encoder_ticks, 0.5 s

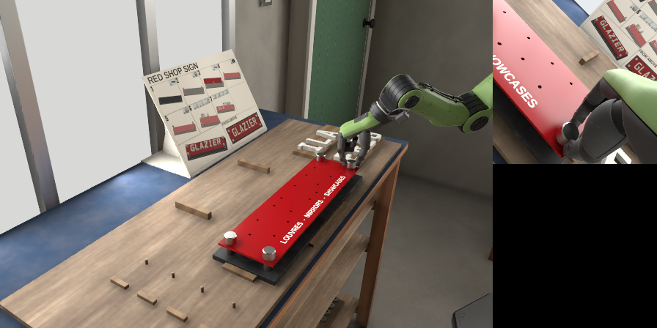R joints 23 24 92 -87 39, 573 -375 69, 0 0 -100, 74 -68 0, 7, tips 11 30 125, 16 60 126, 6 45 69, -10 42 62. Torso joints 739. Base. Camera 1312 390 579, -43 -78 -45, -88 48 1
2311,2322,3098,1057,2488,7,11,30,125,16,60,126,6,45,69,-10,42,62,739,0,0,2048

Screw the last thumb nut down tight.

2312,2321,3097,1057,2488,14,5,27,125,24,64,126,6,45,68,-10,42,62,739,0,0,2048
